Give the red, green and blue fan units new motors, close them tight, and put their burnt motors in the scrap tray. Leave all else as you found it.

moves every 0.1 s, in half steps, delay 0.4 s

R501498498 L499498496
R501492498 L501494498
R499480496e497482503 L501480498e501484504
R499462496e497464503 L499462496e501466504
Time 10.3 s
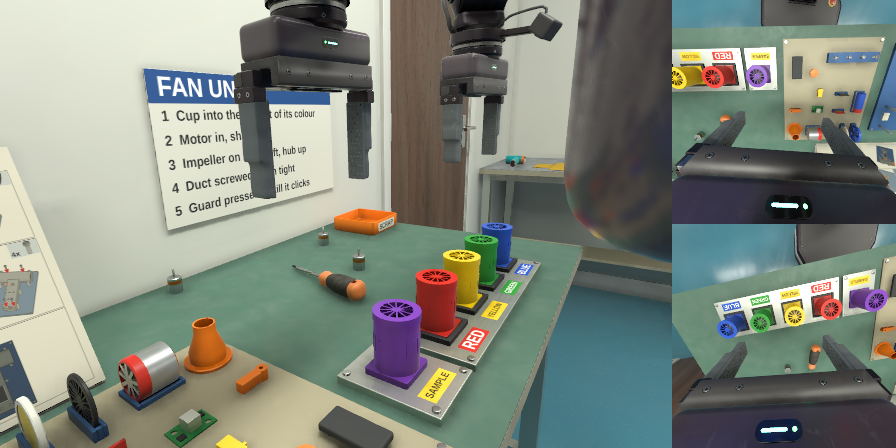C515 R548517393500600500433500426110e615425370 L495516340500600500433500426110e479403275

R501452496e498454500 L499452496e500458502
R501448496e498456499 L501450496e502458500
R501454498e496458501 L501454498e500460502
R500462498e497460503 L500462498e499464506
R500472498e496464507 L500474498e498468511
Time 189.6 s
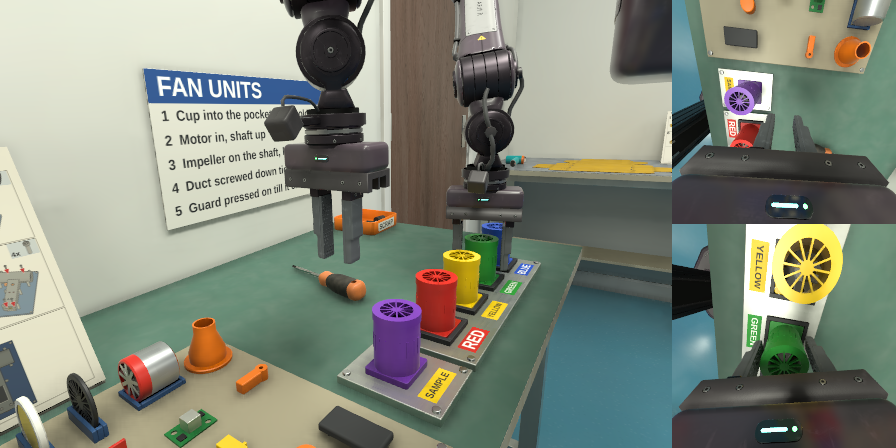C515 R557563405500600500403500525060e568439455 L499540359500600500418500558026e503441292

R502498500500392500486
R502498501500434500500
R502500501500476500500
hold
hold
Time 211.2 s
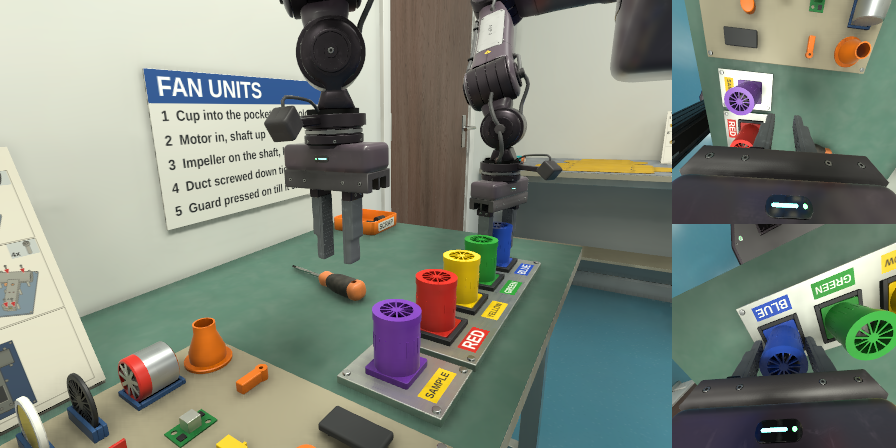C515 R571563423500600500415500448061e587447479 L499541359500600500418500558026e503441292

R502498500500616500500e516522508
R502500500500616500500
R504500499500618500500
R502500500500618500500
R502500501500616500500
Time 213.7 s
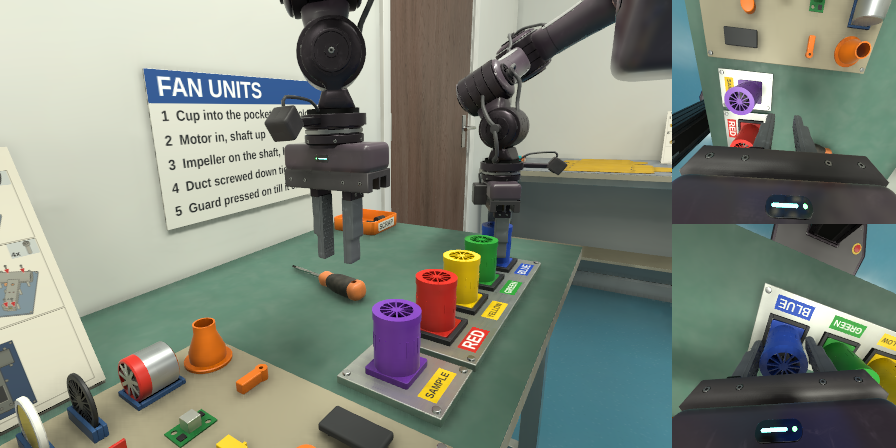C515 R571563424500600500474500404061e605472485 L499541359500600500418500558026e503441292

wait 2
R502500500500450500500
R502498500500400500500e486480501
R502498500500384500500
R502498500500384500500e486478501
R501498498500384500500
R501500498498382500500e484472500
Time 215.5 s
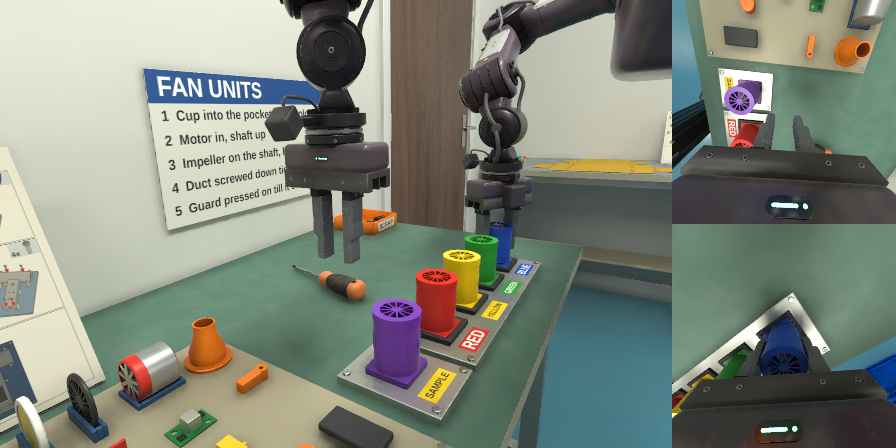C515 R571562424500600500587500549051e596458484 L499541359500600500418500558026e503441292

R504500499498384500500e492484494
R504500499498384500500e495488497
R504498499498382500500e502498501
R504500499500382500500e500500500 Le499500504
R504500499500382500500e503506503
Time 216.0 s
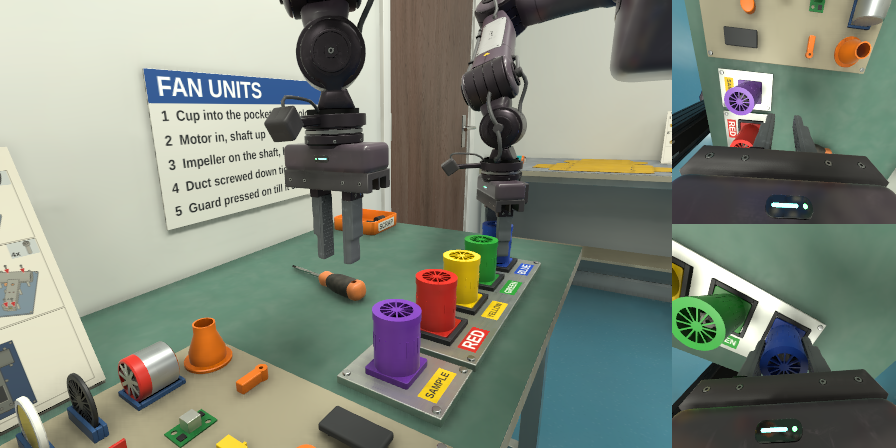C515 R571562424501600500494500600051e590450481 L499541359500600500418500558026e503441292

R504498499500382500500
R502498500498384500500e505500505
R502498500500382500500
R504498501500382500500
R502500501500390500510
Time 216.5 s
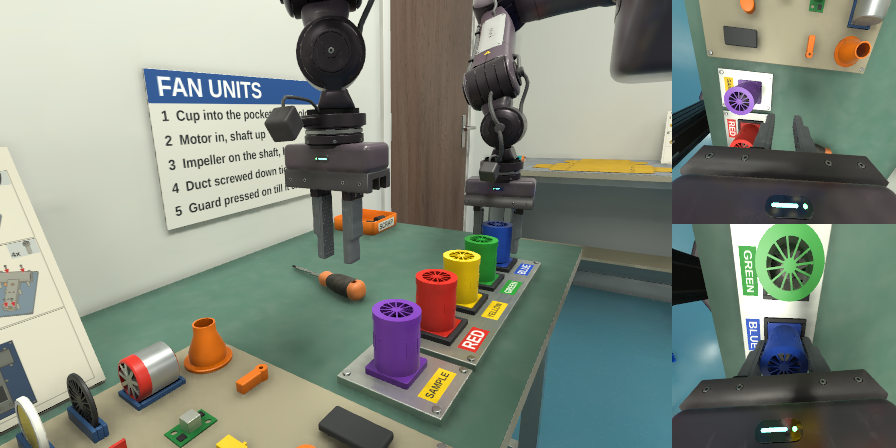C515 R571562424500600501407500538051e590450481 L499541359500600500418500558026e503440292

R502500500500434500500
R502498500500478500500
hold
R502500501500500500500
hold
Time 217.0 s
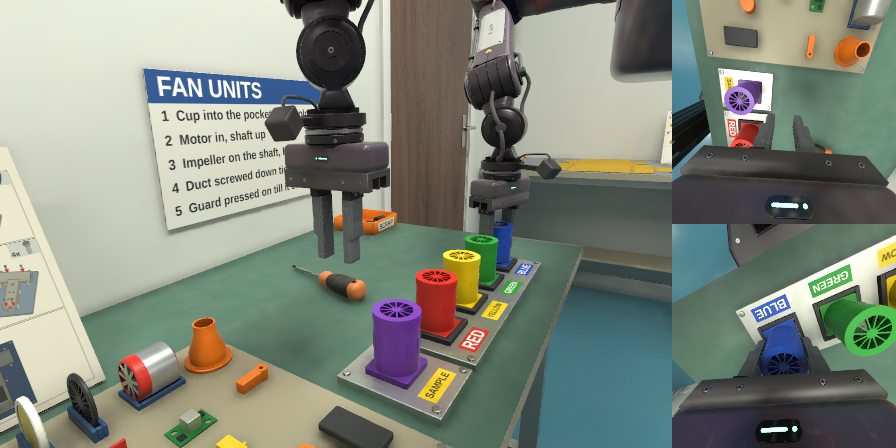C515 R571562424500600500424500435051e587445479 L499541359500600500418500558026e503441292

hold
hold
R502498501500550500500
R502498501500600500500
R502500500500616500500
R502500500500616500500
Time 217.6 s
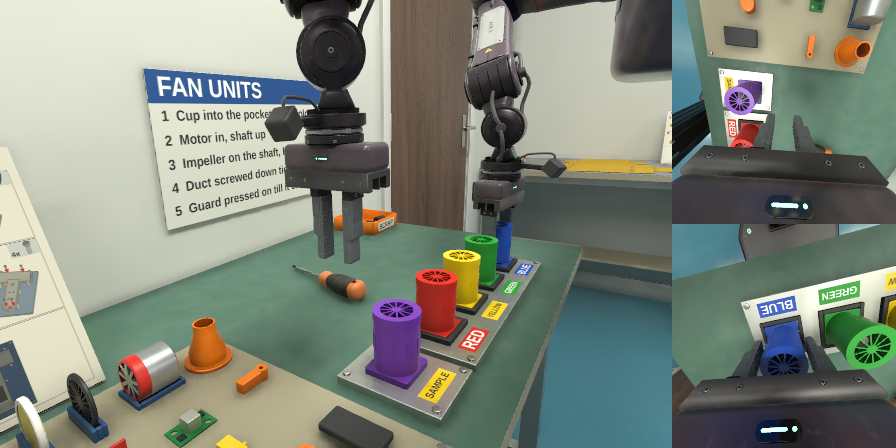C515 R571562424500600500431500427061e587445478 L499541359500600500418500558026e503441292

R502500500500618502500
R502500500500618502500
R504500499500616500500
R502498500500616500500
R502498501500618500500
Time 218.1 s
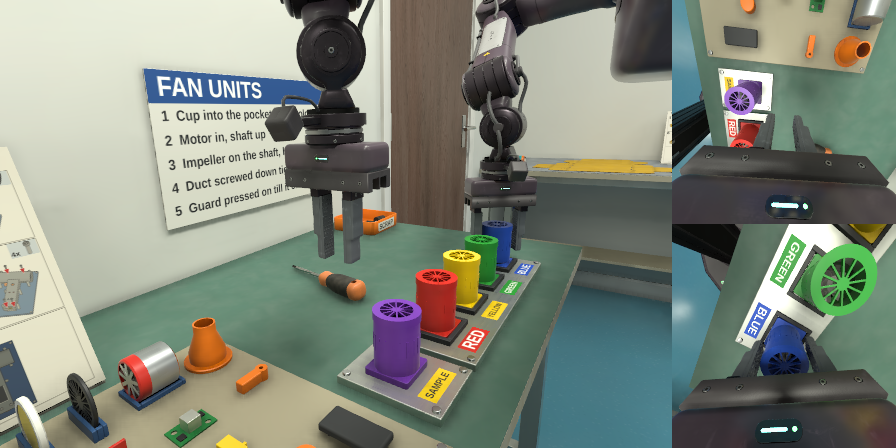C515 R571562424501600500401500512061e591451482 L499541359500600500418500558026e503441292

R502500501500616500500e515520505
R502500500500616500500
R502500500500618500500
R502500500500618500500
R502500500500616500500
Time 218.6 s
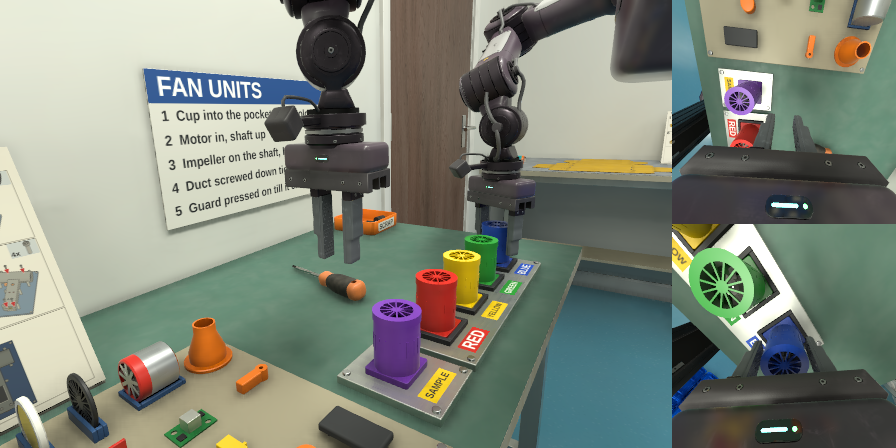C515 R571562424501600500468500595061e597460485 L499541359500600500418500558026e503441292

R502498500500616500500e510516500
R504498501502616500500
R502500500502616500500e498502500
R502500500500618500500e500500500
R502498500500618500500e500498500
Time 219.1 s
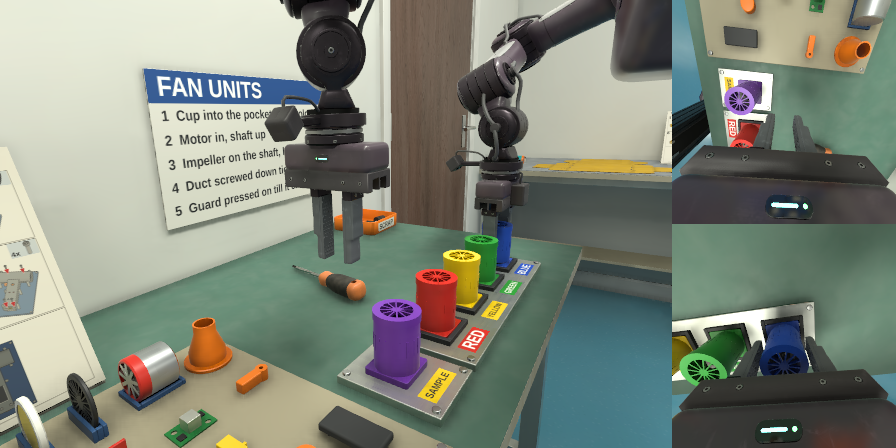C515 R571562424500600499571500570061e602467485 L499541359500600500418500558026e503440293

R504500499500616500500e498496500
R502500500500616502500
R502498501500618500500e500498500
R502498500500618500500e494494499
R502498500500616500500e498500499
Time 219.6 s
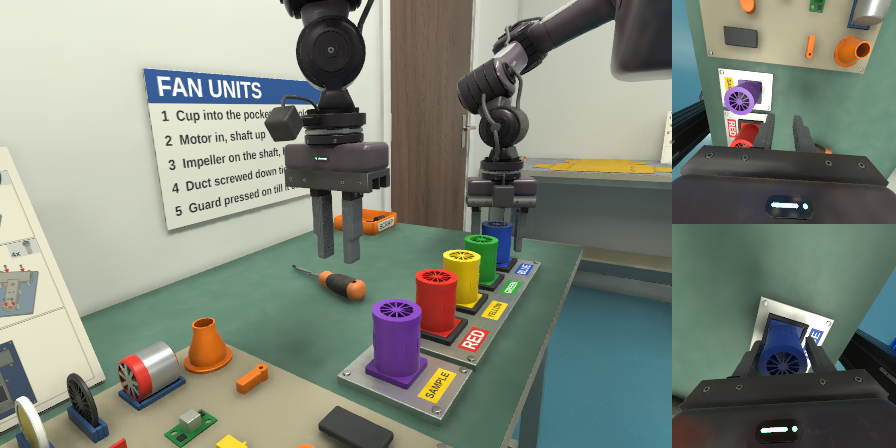C515 R571562424500600500594500467061e603468485 L499541359500600500418500558026e503440293

R504500499500616500500e498498500
R502500500500608500485
R502500500500568500500
R502500501500524500500
hold
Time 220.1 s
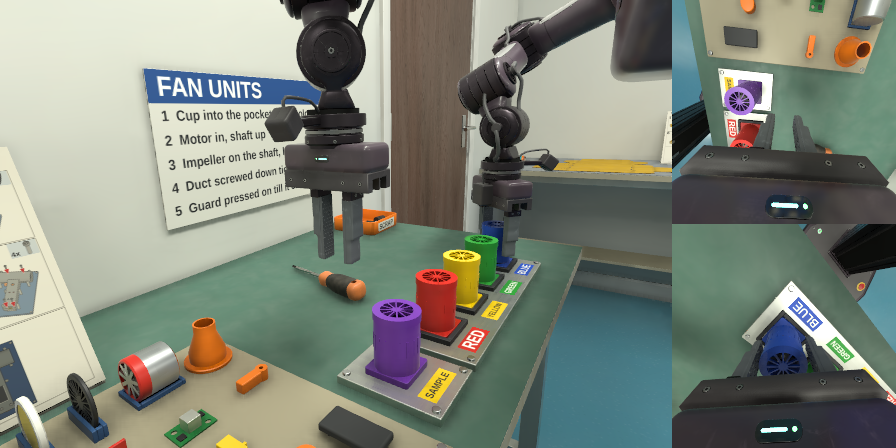C515 R571562424500600500511500401061e603468485 L499541359500600500418500558026e503440293

hold
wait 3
R502498500500450500500e492486502
R502498500500400500500
R502498500500384500500e484474500
R502498500500384500500
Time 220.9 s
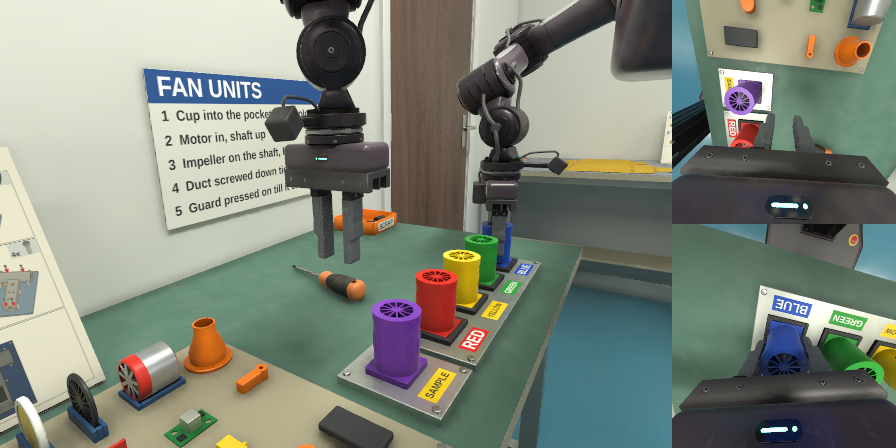C515 R571562424500600500470500405051e603469485 L499541359500600500418500558026e503440293

R502498500500384500500
R502498500500382500500e483474498
R502498500498382500500
R503498497498384500500e483470496
R503498497500384502500
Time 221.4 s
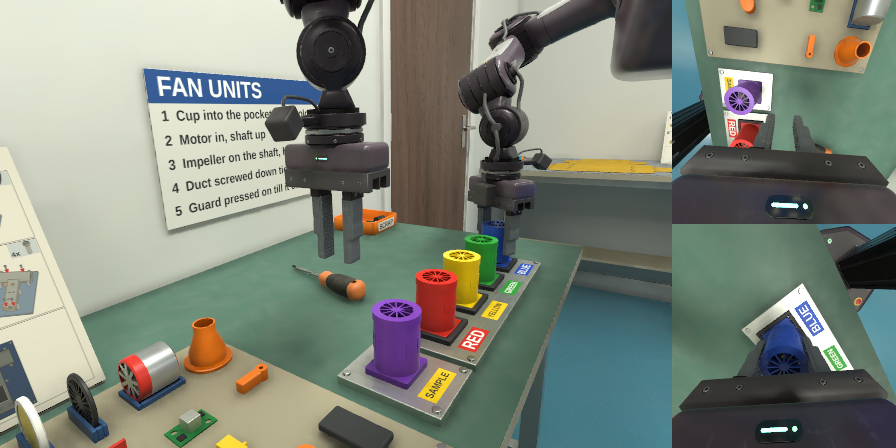C515 R571562424500600500549500413051e600464485 L499541359500600500418500558026e503440293

R504498499500382502500
R504500499500382500500e482472492
R504500499500384500500
R502500500500384500500
R502500500500382500500
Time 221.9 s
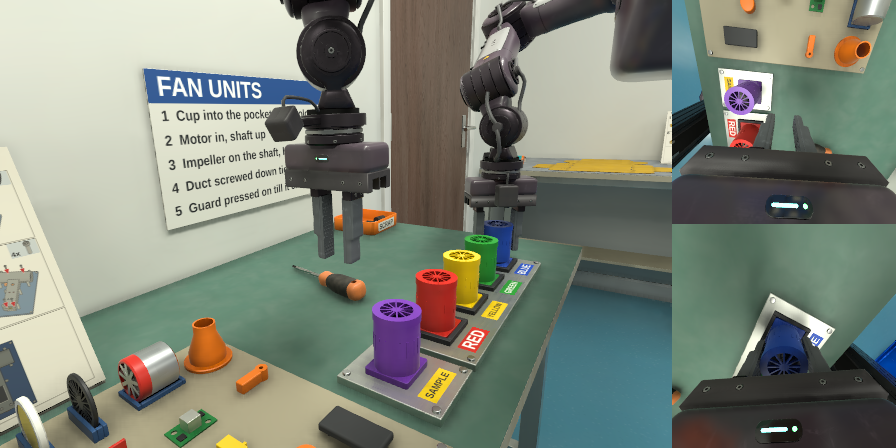C515 R571562424500600500600500506051e595457484 L499541359500600500418500558026e503440293

R502500500500382500500e493492498
R504500499500384500500
R504500499498384500500e500496502
R504498499498382500500e505498503
R504500499498382500500e505504503 Le498504500
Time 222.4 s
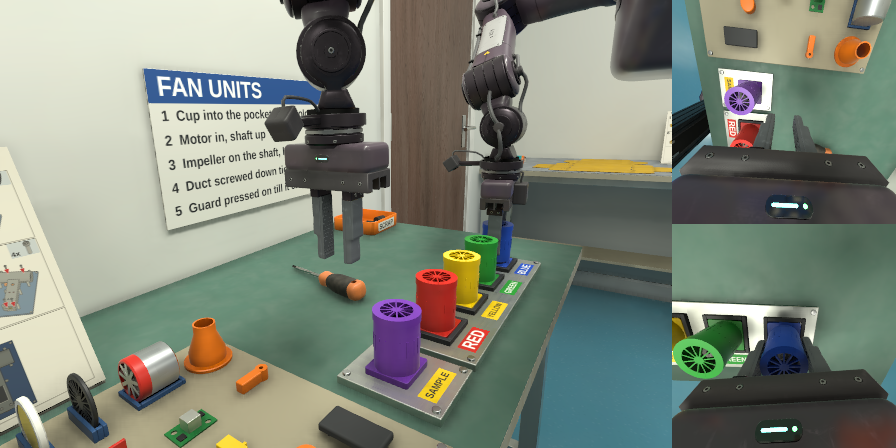C515 R571562424500600500538500593051e590450481 L499541359500600500418500558026e503440293

R504500499498382500500e502498501
R504498499500382500500e500500502
R504498499500384500500e500500500 Le497502505
R502500500500384498500e502502501 Le498500507
R502500500500382500500
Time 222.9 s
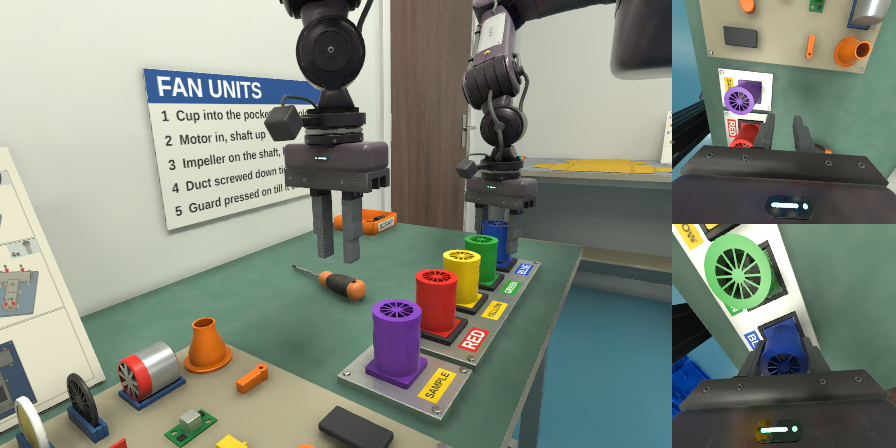C515 R571562424500600500433500574051e590449481 L499541360500600500418500558026e503440292

R504498499500382500500
R502498500500390500500
R502490501500434500500
R502478501500478500500
R502464501
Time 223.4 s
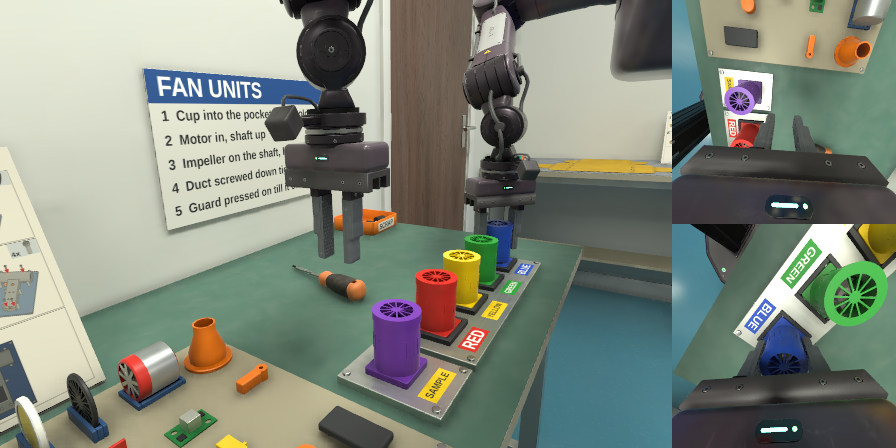C515 R571562424500600500404500472051e589448480 L499541359500600500418500558026e503441292

R502450501
R502442500
R502440500
R502452501
R502470500
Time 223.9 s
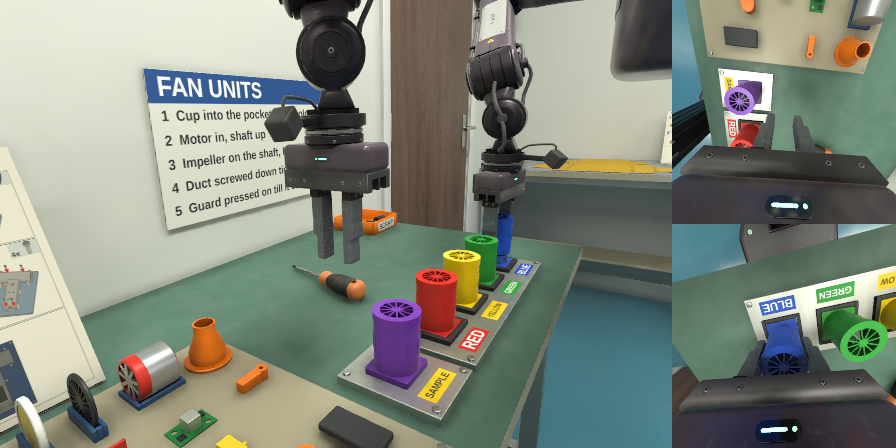C515 R571557424500600500431500427051e588441479 L499541359500600500418500558026e503441292

hold
R502496500
hold
hold
R498500511500514500500
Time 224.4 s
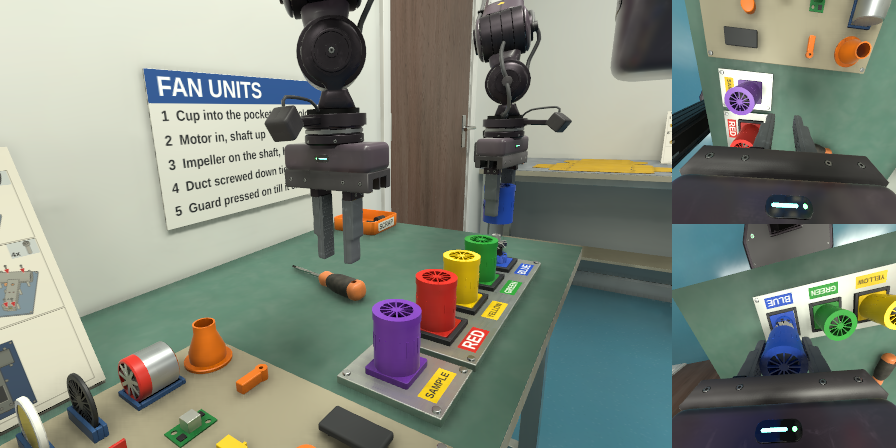C515 R571544424500600500431500427051e592432480 L499541359500600500418500558026e503441292

R493498524500534500500 L505498503500500500504
R487498542500562500500 L515498513
R481498558500584500500 L531498526e485492532
R479498569500598500500 L554498545e477490557
R478498569500602502500e544508522 L573498563e470492579
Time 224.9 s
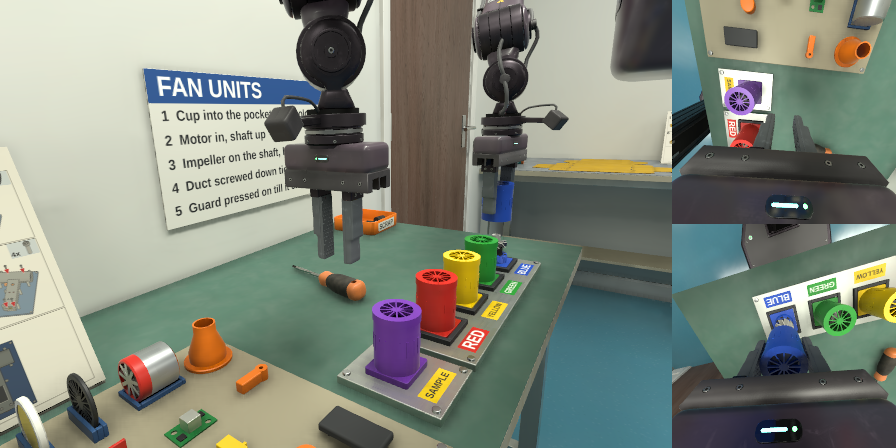C515 R570544425500600500425500433051e592431481 L499541359500600500418500558026e503441292

R476498570500602502500e539508517 L583498571e470496598
R476496570500604500500e535510516 L584498575e477498608
R478496569500604500500 L586498574e482504615
R475496568500604500500 L586498574e491504617
R475496568502604500500 L585500572e505508622
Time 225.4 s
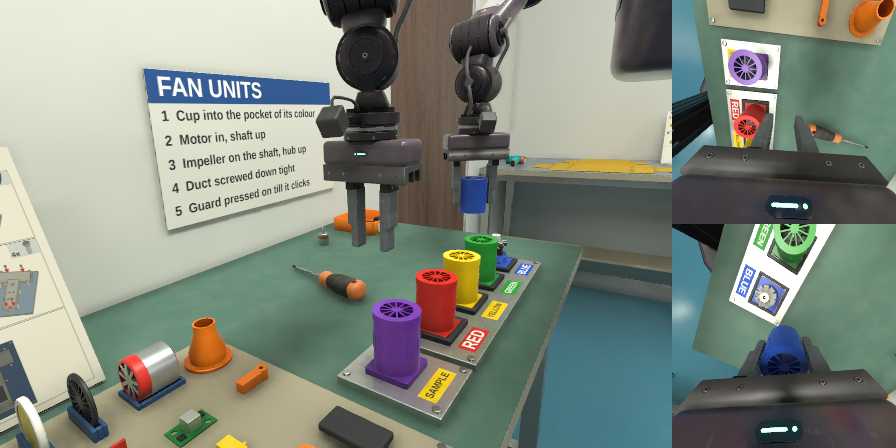C515 R564543442500600500401500513051e604434488 L512540371500600500418500558030e498440304

R477498567502602500500 L585500572e514512618
R476500563500598502500 L585498572e526514617
R479508557500588502500 L585498572e532514609
R484532543502568501500 L585498572e544514607
R490558527502548500500 L585500572e556500606
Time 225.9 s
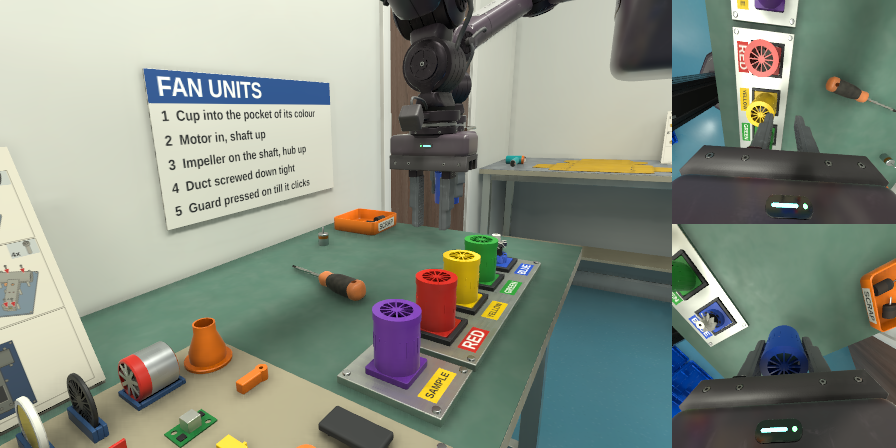C515 R556543461501600500458500591051e613437491 L535541392500600500418500558030e495440336

R495576512500524500500 L583500571e565486600
R499580502500506502500 L577504566e566498585
R500566498 L562522551e554522561
R499546496 L543538535e536530541
R501528494 L522538515
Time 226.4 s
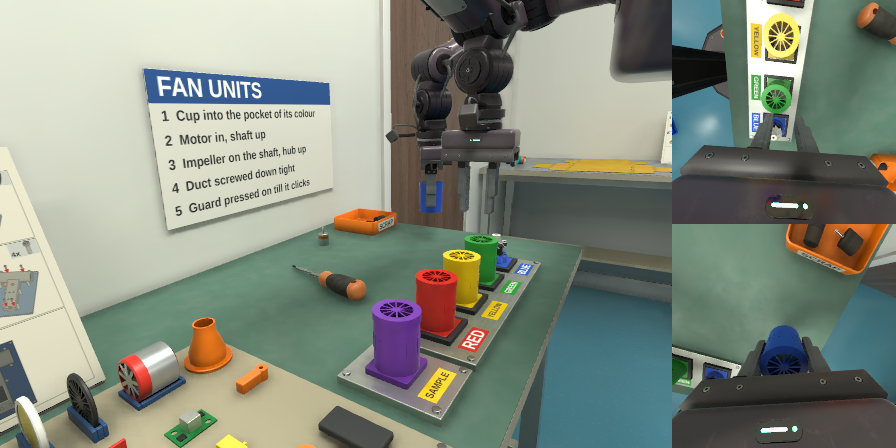C515 R552552474501600500522500597051e613444492 L559541413500600499418500558030e505443368

R499518496500500500515 L507530502
L501518496
hold
hold
hold
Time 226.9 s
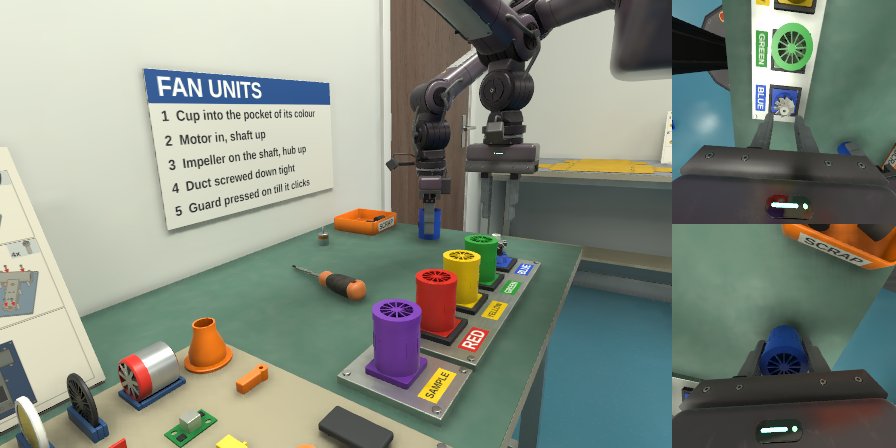C515 R552567474500600500523500597051e609452491 L571548424500600499418500558030e519447383

R501498498
hold
hold
hold
hold
R499498496 L499500496
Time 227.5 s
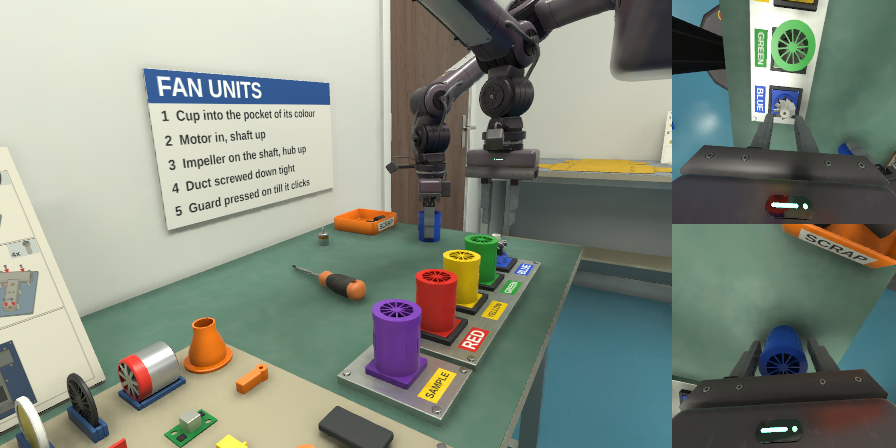C515 R552568474500600500523500597066e608453490 L571550424500600500418500558030e519448384

R499496494 L499500494
hold
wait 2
R501488498500510500500 L500506498
R501476498500522500500 L499516496
R500456498500540500500 L501524496
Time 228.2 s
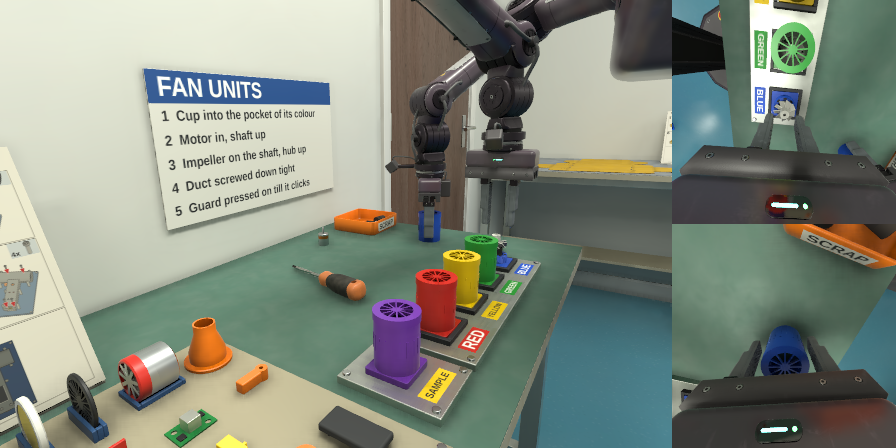C515 R551568474500600500523500597066e608453490 L571550424500600500418500558030e518448383

R501436498500556500500 L501528496
R501426498500566500500 L500524498
R501424498500570500500 L500516498
R501430498500564498500
R500440498501552498500 L501500498
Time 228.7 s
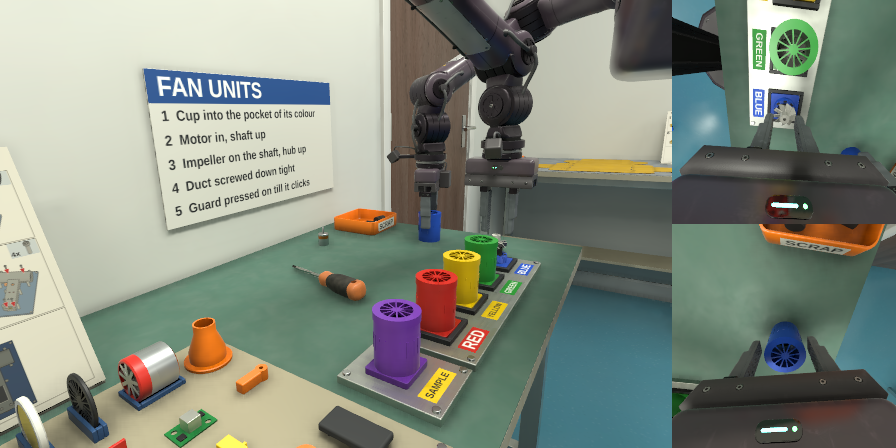C515 R551561474500600499545501589066e610451491 L571554423500600500418500558030e519450384

R499460496500536498500
R501476496500522500500 L500500498500500500477
R501488498500510500500 L500500498
hold
hold
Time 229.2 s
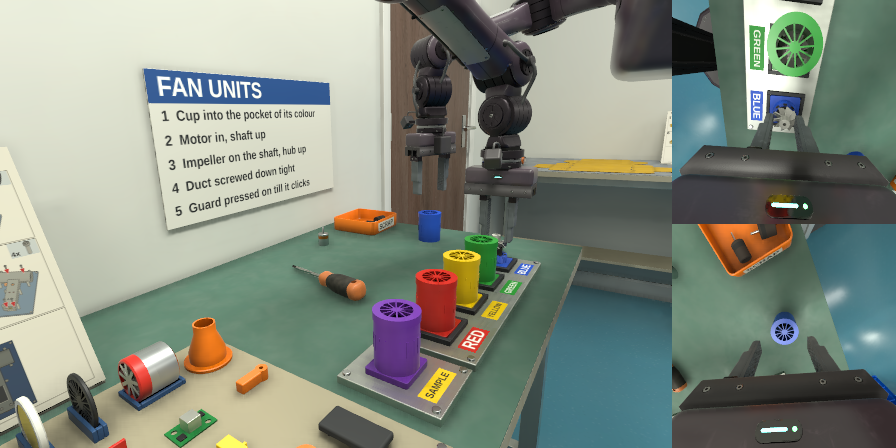C515 R551542474500600500586500551066e617446493 L571557423500600500418500558030e519453384

hold
hold
hold
hold
hold
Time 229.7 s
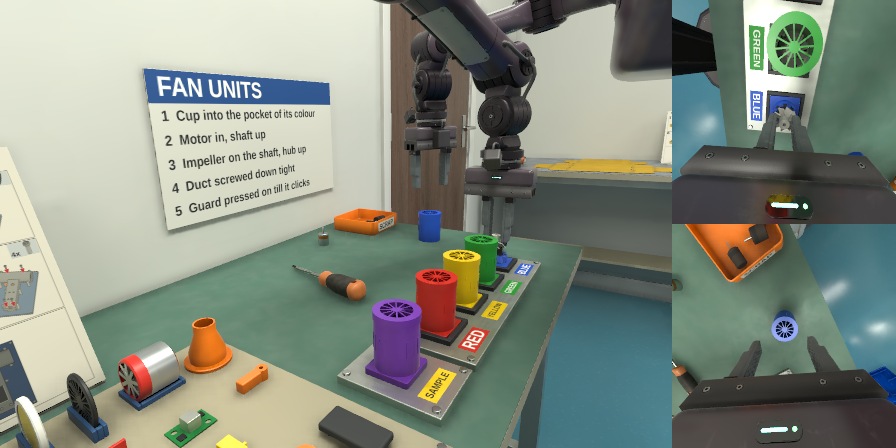C515 R551540474500600499589500545066e617445493 L571557423500600500418500558014e519453384

hold
L501488498
L501474498
L499460496
R501498496500502500476 L499446496e490466494
R499498488495508497500e487496497 L497428497502500500500e487456487
R494496477488514495500e478484495 L493418496505500497500e475454473
R488492460480526493500e473490492 L476432495512500491500
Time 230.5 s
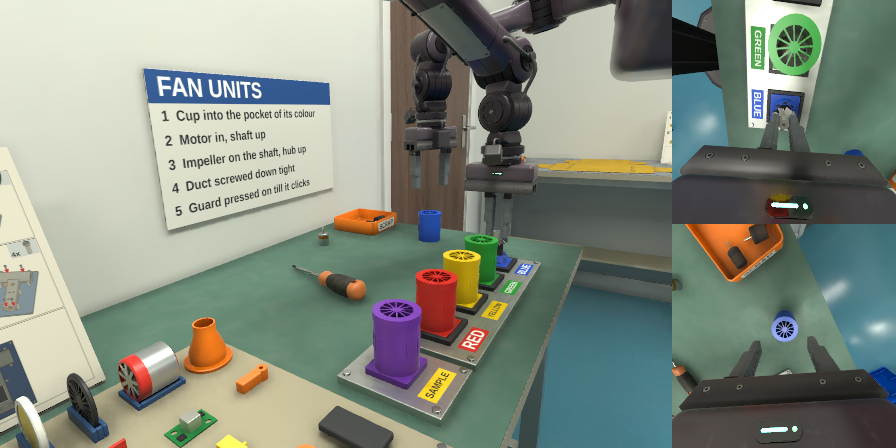C515 R551540474500600499589500545066e617445493 L571555424500600500418500558014e519451384

R484492442471536491500e478506495 L459458493519500485500
R480492435465540492500 L445482495528500479500
R479490431461542493500 L437496493533500476500
R479488431460544495500 L434502491535500475500
R478488433459544502500 L434500491535500475500
